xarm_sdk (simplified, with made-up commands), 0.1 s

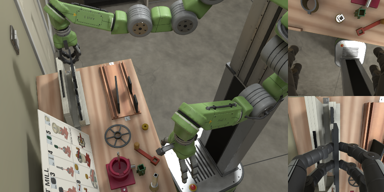R 601 -389 1081, -2 0 -100, -99 16 2, 2, tips 18 -8 146, 18 10 146, -18 10 146, -18 -8 146. L 406 217 1084, 0 0 -100, 0 -100 0, 126, tips 18 74 147, 18 -74 147, -18 -74 147, -18 74 147. Base. Camera 711 542 2009, -27 -53 -80, -90 43 2
right.set_servo_cartesian([600.7, -389.0, 1080.5, 179.1, 0.0, -99.5])
right.set_gripper_position(11)
right.move_thumb(18.4, -8.0, 145.9)
right.move_index(18.4, 9.5, 146.4)
right.move_middle(-18.4, 9.5, 146.0)
right.move_ring(-18.4, -8.1, 146.1)
left.set_servo_cartesian([405.9, 216.5, 1084.5, -179.9, 0.0, 0.0])
left.set_gripper_position(850)
left.move_thumb(18.4, 74.0, 146.6)
left.move_index(18.4, -74.1, 146.5)
left.move_middle(-18.4, -74.1, 146.5)
left.move_ring(-18.4, 74.1, 146.5)
base.move(0.0, 0.0, 0.0)

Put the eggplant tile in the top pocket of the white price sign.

right.set_servo_cartesian([640.0, -380.2, 1079.7, 179.8, 0.1, -99.5])
right.set_gripper_position(0)
right.move_thumb(18.4, 12.8, 133.9)
right.move_index(18.4, -21.9, 127.0)
right.move_middle(-18.4, -20.8, 127.6)
right.move_ring(-18.4, 20.9, 128.1)
left.set_servo_cartesian([405.5, 216.6, 1084.7, -179.9, 0.0, 0.0])
